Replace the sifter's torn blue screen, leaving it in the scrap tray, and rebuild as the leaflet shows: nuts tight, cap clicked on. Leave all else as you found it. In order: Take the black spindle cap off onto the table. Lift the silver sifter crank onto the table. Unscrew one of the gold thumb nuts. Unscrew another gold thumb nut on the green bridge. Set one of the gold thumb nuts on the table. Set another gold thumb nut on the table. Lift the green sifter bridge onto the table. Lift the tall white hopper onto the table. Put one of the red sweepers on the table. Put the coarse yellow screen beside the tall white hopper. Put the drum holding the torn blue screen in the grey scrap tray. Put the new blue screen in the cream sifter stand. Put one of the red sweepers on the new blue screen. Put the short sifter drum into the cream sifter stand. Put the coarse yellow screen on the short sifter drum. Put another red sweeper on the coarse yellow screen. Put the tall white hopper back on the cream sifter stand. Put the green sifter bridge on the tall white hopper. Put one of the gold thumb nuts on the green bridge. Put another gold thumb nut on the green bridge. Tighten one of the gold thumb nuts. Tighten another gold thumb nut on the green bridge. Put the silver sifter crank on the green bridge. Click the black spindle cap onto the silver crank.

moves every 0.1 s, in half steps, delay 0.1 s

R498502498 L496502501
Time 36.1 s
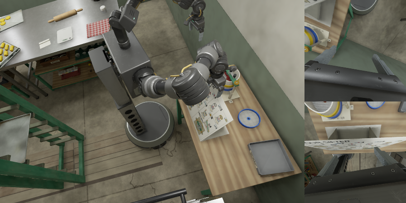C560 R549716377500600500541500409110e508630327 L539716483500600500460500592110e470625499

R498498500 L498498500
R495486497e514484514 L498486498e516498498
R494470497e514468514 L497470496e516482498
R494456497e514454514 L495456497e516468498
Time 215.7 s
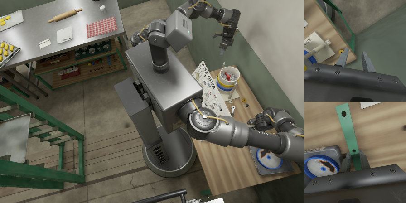C560 R607780330500600500484500599025e608674279 L590760479500600500553500585039e532663479

R484390557498542502500
R481398570498548502500
R480406580498554500500e514444581
R477414588500556500500e511444589
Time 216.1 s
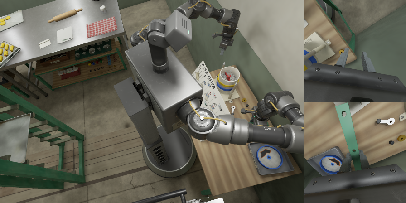C560 R605759340500600500511500599025e610661285 L590760479500600500553500585039e532663479

R473422596500558500500e506436602
R472428602500560500500e499434610
R472436604500562500500e493446611
R472442606500562502500e484448610
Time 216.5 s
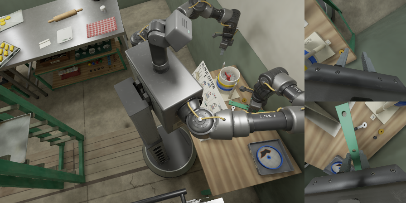C560 R600743358501600500548500588025e611649303 L590760479500600500553500585039e532663479

R473448610500560502500e477452614
R473456612500558500500e473464612
R469462615502554500500e469482613
R469470615502550500500
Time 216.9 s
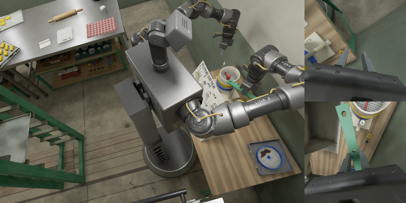C560 R596732379500600500579500561025e607638324 L590760479500600500553500585039e532663479

R469476617502546500500e457492614
R471490615500540500500e449492614
R472500608500532498500e448504606
R478516582502522498500e460522583
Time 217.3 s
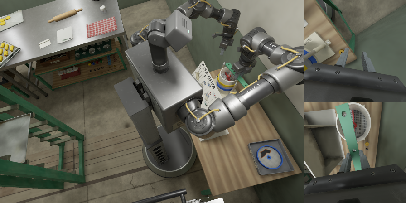C560 R590728402500600500594500533025e599635345 L590760479500600500553500585039e532663479

R484528551502512500500
R494528521502506500500
R498520504
hold
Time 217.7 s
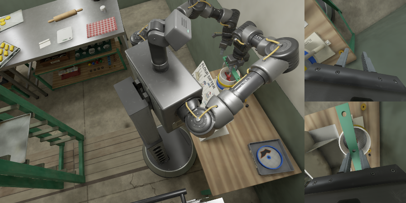C560 R587732415500600499597500522025e593639357 L590760479500600500553500585039e532663479

R496504496
hold
hold
hold
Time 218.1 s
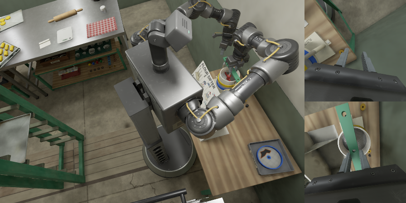C560 R588733415500600500598500522025e594640357 L590760479500600500553500585039e532663479

hold
hold
R498500494
hold
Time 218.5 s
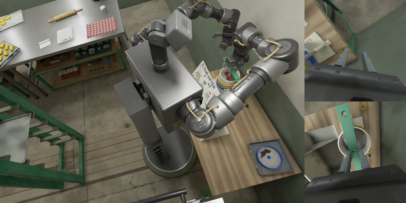C560 R588733415500600500597500522025e594640357 L590760479500600500553500585039e532663479

hold
hold
R496504498
R496506500
R496512500
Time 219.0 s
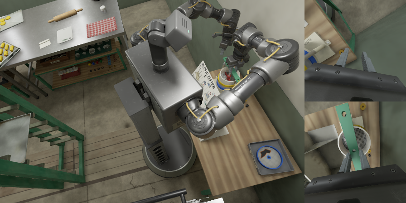C560 R588733415500600500597500522025e594640357 L590760479500600500553500585039e532663479

R496514498
R496520498
R498522498
R498524498
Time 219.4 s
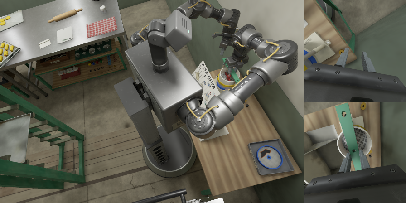C560 R587736415500600500597500522025e594642357 L590760479500600500553500585039e532663479

R496520496
R496518498
R496518498
R496518498
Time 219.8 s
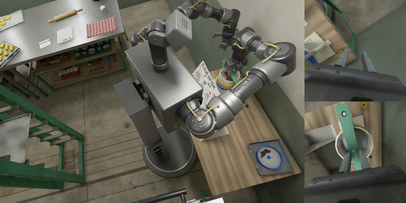C560 R588740415500600500598500522025e594645358 L590760479500600500553500585039e532663479

R496518498
R498516498
R498512498
R498506498
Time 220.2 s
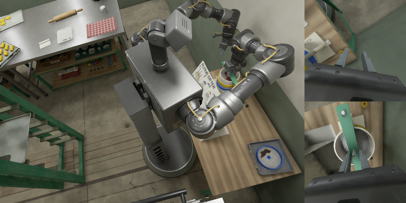C560 R587743415500600500597500522025e595647359 L590760479500600500553500585039e532663479

hold
hold
hold
R496502498500500500515
hold
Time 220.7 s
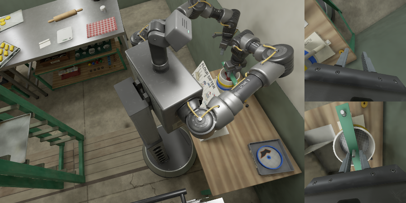C560 R588744415500600500597500522025e594648359 L590760479500600500553500585039e532663479

hold
R498502498
R498498496 L496504496
R498478496500498500500 L499516484
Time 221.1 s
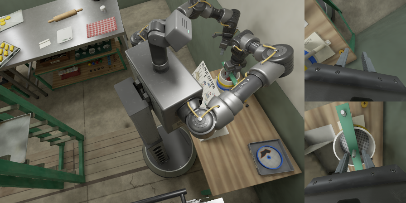C560 R587744415500600500597500522040e594648359 L590760479500600500553500585039e532663479

R498456496500494500500 L504532470
R502450494500480500500 L512548445
R505460490500468500500 L520556426
R513476485500458500500e497472492 L524556416
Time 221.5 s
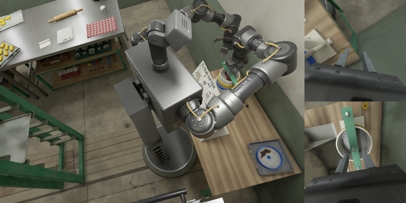C560 R588736414500600500595500531040e594643357 L593766472500600500553500585039e534667476

R519486480500452500500 L522552422
R520492478500442500500 L513546439
R520498476500434500500 L507536457
R522502476500428500500 L500520480
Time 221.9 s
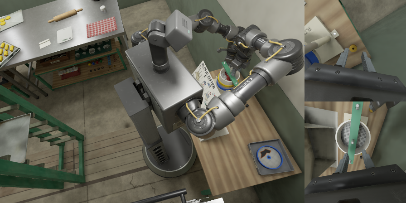C560 R592733411500600500579500562040e595637354 L597776458500600500553500585039e541676464

R522504476500424500500 L495508492
R522506476500422500500
R520508478500420500500e496488498
R518508479500420500500
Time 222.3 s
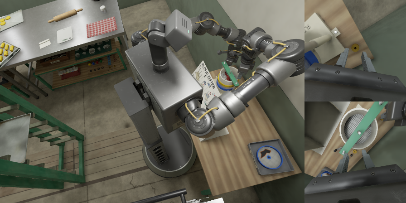C560 R597734407500600500538500593040e596635350 L598778457500600500553500585039e541678461

R518508479500422498500
R518510479500422500500e510512493
R519510481500420500500e511516491
R519512480500420500500e515526489
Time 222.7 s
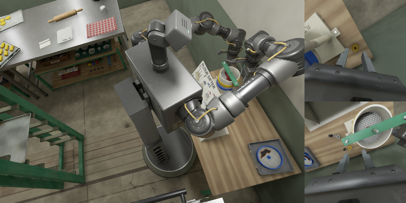C560 R601736403500600500485500599040e596632348 L598778457500600500553500585039e541678461

R518514479500420500500e511522493
R518514479500422500500e515526489
R520512478500422498500e513524491
R518514479500422500500e513526489
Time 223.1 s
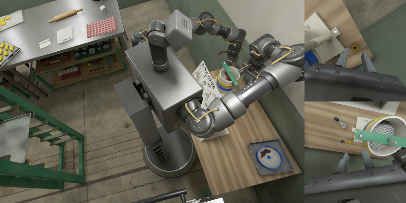C560 R606738399500600500436500577040e599634345 L598778457500600500553500585039e541678461

R520516476500422500500e515530489
R522520474500422500500e515532489
R526522474500424500500e515532487
R524526474500434500500e513534489
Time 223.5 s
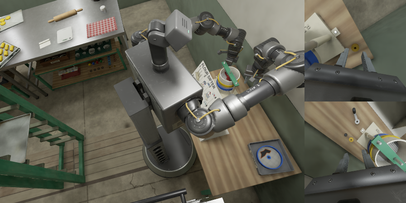C560 R610741395500600500406500534040e602638341 L598778457500600500553500585039e541678461

R522530478500448500500e510534497
R511546485500468498500e510550503
R504564494e511570509
R498584498e507582517
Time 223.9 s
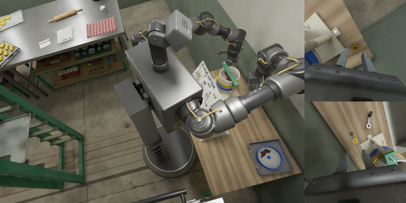C560 R614749391500600500400500504040e605644338 L598778457500600500553500585039e541678461

R498596500500500500500e502580524
R496602498e496582528
R496596498
R496584498
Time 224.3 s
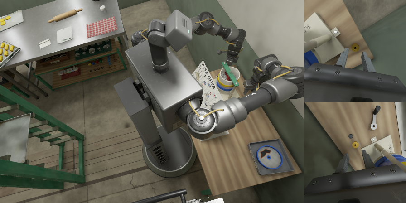C560 R615767391500600499400500503040e606658340 L598778457500600500553500585039e541678461

R496564498e493570511
R496538498
R498514498
hold
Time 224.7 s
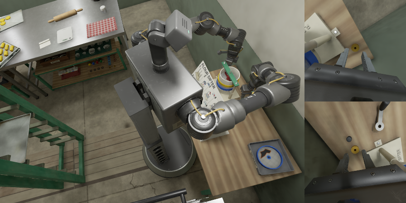C560 R614778391500600500400500504040e605670341 L598778457500600500553500585039e541678461

hold
hold
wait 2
R496500500
hold
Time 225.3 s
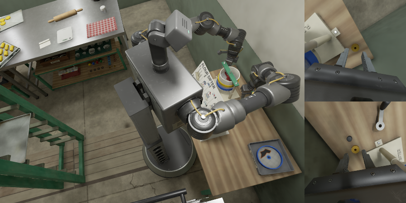C560 R615778391500600500400500504040e605670341 L598778457500600500553500585039e541678461

hold
hold
R498522498 L492522499
R498542498 L490542499
R496554496 L490552499
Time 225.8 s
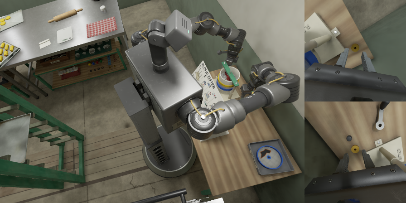C560 R615779391500600500400500504040e605671342 L598779457500600500553500585039e541679461

R498546498 L492546499
R496534498 L492534499
R496520498 L490520499
hold
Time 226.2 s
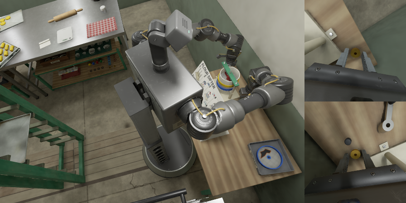C560 R615788391500600499400500504040e603678344 L598788457500600500553500585039e542686456

R496504498502500500460 L490502497500500500460
hold
R498502498500500500500
R498500498 L492500499
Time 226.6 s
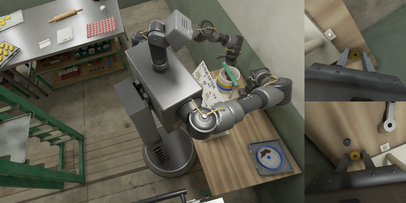C560 R614789391500600500400500504038e603679343 L598789457500600500553500585031e542687456

hold
hold
R496496498 L490496499
R496476498 L490478499502498500500e508486493
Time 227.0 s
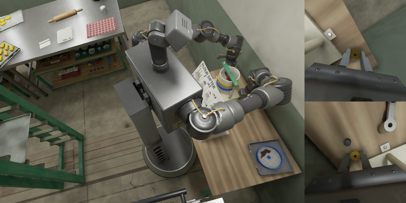C560 R614789391500600500400500504029e603679344 L598789457500600500553500585028e542687455

R498452498500498500500 L490452499502496500500
R498422498500486500500 L492420499500492500500
R494404496500472500500 L490400497498486500500
R490394499500452500500 L490388495500480500500
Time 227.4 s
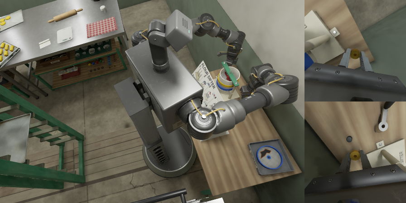C560 R615779391500600500400500498029e605673342 L598778456501600500550500587028e542679460

R488398501498438500500 L487386493500478502500
R484406501498430500500 L485386489500476502500
R482414501498428500500e494440500 L483388485498472502500e497432508
R478420504500428500500 L478390480498472500500e494426504
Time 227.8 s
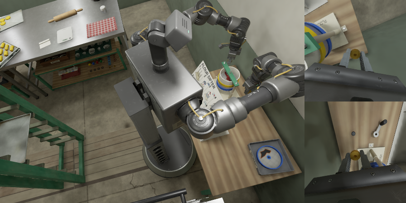C560 R613759392500600500410500457029e605655340 L597756455501600501536499593028e539665468

R474424506500428500500 L474394474500474500500e492412499
R466424507500428500500 L463402463500476502500e490418497
R459426509498430500500 L454420455500478502500e489428493
R445426514498430500500 L448452448498482502500e492452495
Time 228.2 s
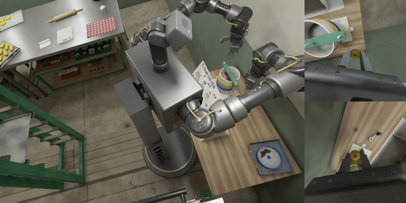C560 R608744393501600500441501419029e604642339 L592736450501600501519499598028e536648471

R433436517498434500500 L448486446498486500500e496480498
R429456520500446500500 L454514455498490500500
R433480517500462502500 L467526466500494500500
R453506512500478502500 L480528481
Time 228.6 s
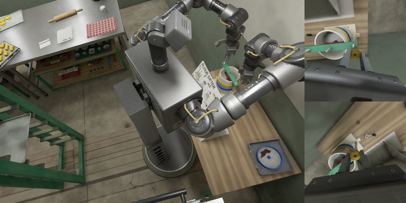C560 R596732396501600500478500402029e598630342 L583733441501600500510500599028e533641472

R476522506 L493520492
R492526501 L498510498
R498520498 L498504498
hold
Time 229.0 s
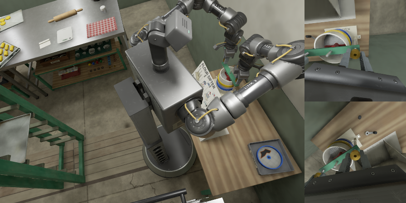C560 R591736398500600500485500401029e597631345 L582736439500600500510500600028e534644472

hold
hold
hold
hold
R496504500 L496502500
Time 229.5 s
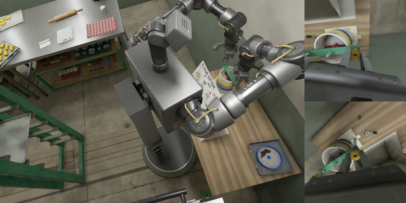C560 R591736398500600500484500401029e598632345 L582736439500600500510500600028e534644472

R494508500 L496506500
R494512498 L496512500
R496514498 L496514498
R498516498 L496516498
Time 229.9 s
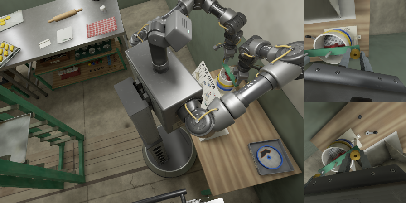C560 R591737398500600500484500401029e598632346 L582737439500600500510500600028e534644472

R498514498 L498514498
R498512498 L498512498
R496508500 L498508498
L498504498
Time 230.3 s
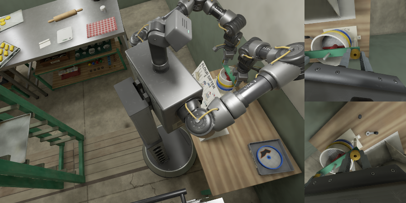C560 R591740398500600500484500401029e598634346 L582740439500600500510500600029e535646472

hold
hold
R496504498500544500500 L498504498500544500500
R496504498500590500500 L498504498500590500500e507484483
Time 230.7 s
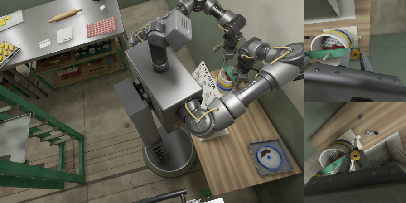C560 R591740398500600500484500401029e598635346 L582740439500600500510500600028e535646472

R496504498500620500500 L498506498500620500500
R496504498500622500500 L498506498500622500500
R496504498500622500500 L498506498500622500500
R496504498500622500500 L498506496500624500500e510482475
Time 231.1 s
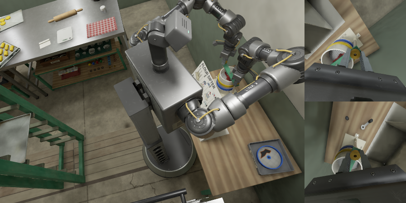C560 R591740398501600500426500433029e600639345 L582740439500600500570500571028e535642470

R496504498500622500500 L498506496500622500500
R496504498502622500500 L496506496500622500500
R496504498502624500500e508530497 L496506496500624500500e509498483
R496504498500622500500 L496506496500624500500e509512491
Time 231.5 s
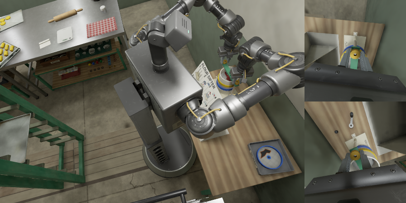C560 R591740398500600500400500509029e602644343 L582740439500600500600500498028e535637467

R496504498500622500500e500516506 L496506496500622500500
R494504498500624500500e500510504 L496506496500622500500e508512493
R494504498500624500500 L494506496500624500500e509512491
R494504498500622500500e498506504 L494506496500624502500e508518497
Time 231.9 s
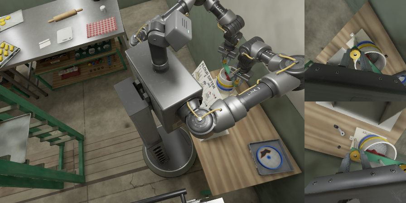C560 R592740398501600500439500579029e603646343 L582740439500600500566500425028e535636467

R494504498502622502500e500506502 L494506496500622502500
R494504498500622500500 L494506498500622500500e508514495
R494504498500622500500e500506504 L494506498500622500500e508514495
R494504498502622500500 L494506498500622500500e508518497
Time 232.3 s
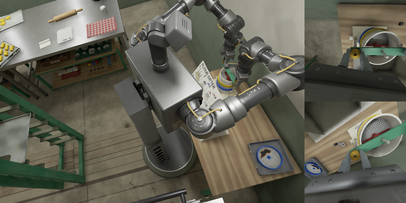C560 R592740398500600500516500599029e603647343 L582740439500600500490500400028e535636466

R494504498502622500500e498500504 L494506498500622500500e507510491
R494504500502622500500e498504504 L494506498500622500500e508512493
R494504500500622500500e498508506 L494506500502624500500e508514495
R494504500500622500500e498506506 L494506500500622500500e508512495
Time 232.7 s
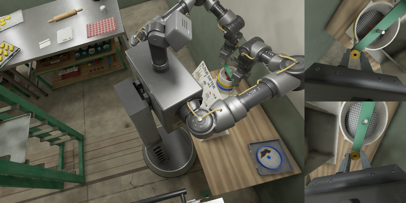C560 R592741398500600500583500556029e603646343 L582740439500600500421500439028e535636467

R494504500500622500500 L496506500500622500500e508512495
R494504500500624500500e502514502 L496506500500624500500e508510493
R496504500502622500500e500506502 L496506500500622500500
R496504500500614500510 L496506500500614500510
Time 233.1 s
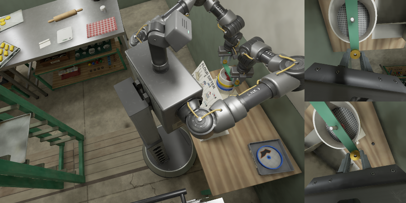C560 R591741398500600500597500477029e603647343 L582740439500600500401500517028e535636467

R496504500500576500507 L496506500500576500507
L496506500500534500500
L498504500
R496500498500494500500 L498500500500494500500
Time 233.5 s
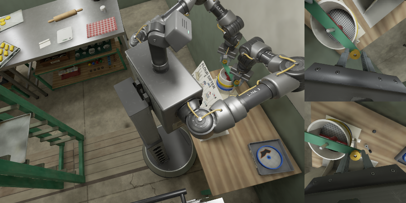C560 R591741398500600500572500430036e603648343 L582741439500600500424500565035e535634465

R494500498500454500500 L496500498500454500500
R496500498500410500500e494484506 L496500498500410500500
R496502498500384500500 L496502498500384500500
R498500500500378500500 L496502500500378500500
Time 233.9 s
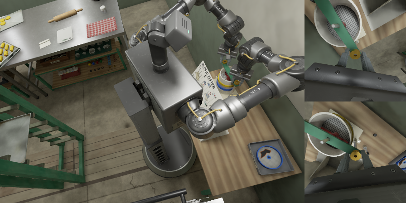C560 R591741398500600500588500453036e603647343 L582741439500600500409500541035e535636466

R498502500500378500500e489478513 L496502500502378500500
R498500500500378500500 L496502500502378500500
R496500498500378500500 L496502498500378500500
R496500496500376500500 L496502498500376500500
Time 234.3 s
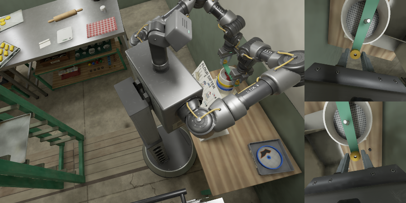C560 R591741398500600500594500533036e601641344 L582741439500600500408500461035e535641469

R496502498500376500500e487480515 L496502498500376500500
R498502498500376500500 L496502498500376500500
R498500500500378500500 L496502500500378500500e504524502
R496500498500378500500 L496500500502378500500e506508494
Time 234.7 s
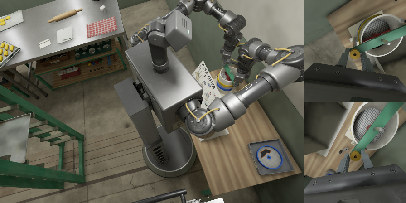C560 R591741398500600500539500592036e599636346 L582741439500600500467500406035e535647472

R496500498500378500500e495496508 L498500498502378500500
R498500498502378500500 L498500496500378500500e506506494
R498502498502378500500e500508504 L498502498500378500500e506508496
R498502498500378500500e500508504 L496502500500378500500e505498492
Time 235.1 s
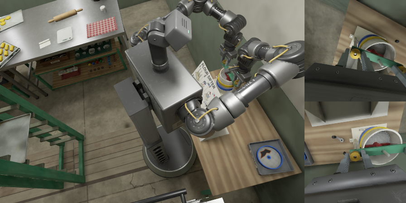C560 R591741398500600500458500591036e597633347 L582741439500600500547500412035e535648473

R496502498500378500500e502514504 L496502500500378500500
R498500500500378498500e500510504 L496500498500378500500e507498491
R496500500500378498500 L496502498500378500500
R496500498500378500500e500508506 L496500498502376500500e507498489
